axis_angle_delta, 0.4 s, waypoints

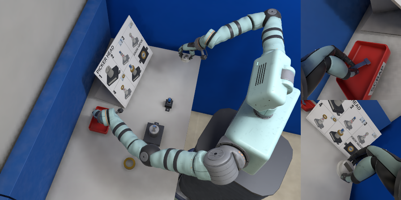R 450 -274 217, 0 0 -100, 99 16 0, 31, tips 12 18 104, 18 62 105, 4 61 105. L 661 211 34, 0 0 -100, -100 6 1, 1, tips 14 -30 104, 14 -49 105, 5 -38 53. Base. Camera 117 615 1397, 25 -42 -87, -83 -56 3

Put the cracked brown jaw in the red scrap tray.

right position: -0.1 -0.1 0.1; rotation: -0.97 -0.16 0.20 0.1; gripper: 1.6; thumb: 0.2 1.8 -0.4; index: -0.1 -1.1 -0.2; middle: 0.0 -0.5 -0.1
left position: 0.0 0.6 -1.0; rotation: 0.81 -0.48 0.34 0.1; gripper: 0.0; thumb: 0.0 -1.1 -0.3; index: 0.1 1.0 -0.3; middle: 0.0 0.0 0.0
base: 0.1 0.0 0.0
